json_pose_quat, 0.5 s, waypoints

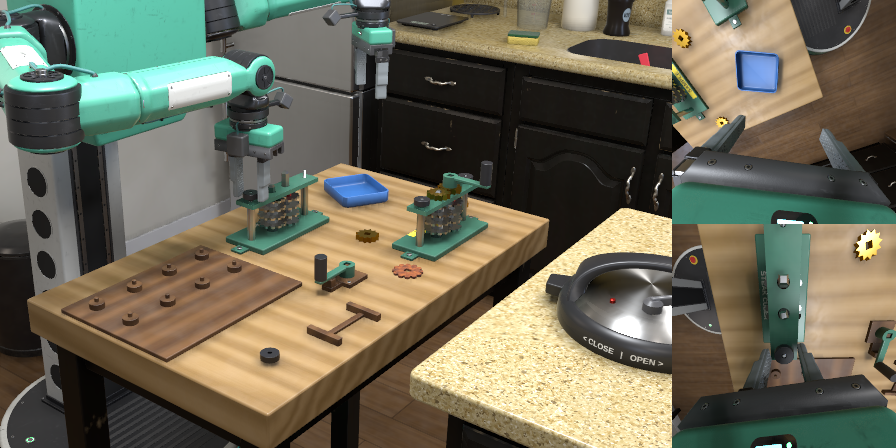R 466 -70 103, 1 1 -100, 99 16 1, 39. L 435 329 203, 1 -1 -100, -82 58 -2, 110. Base. Camera 1488 -1198 699, -55 74 -40, 80 60 1
{"right": {"position": [0.466, -0.070, 0.103], "rotation": [0.001, 0.646, 0.763, 0.004], "gripper": 0.039}, "left": {"position": [0.435, 0.329, 0.203], "rotation": [0.004, -0.461, 0.888, -0.007], "gripper": 0.110}, "base": [0.000, 0.000, 0.000]}

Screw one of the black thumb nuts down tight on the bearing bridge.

{"right": {"rotation": [0.004, 0.144, 0.990, 0.004]}, "left": {"position": [0.436, 0.330, 0.203]}}
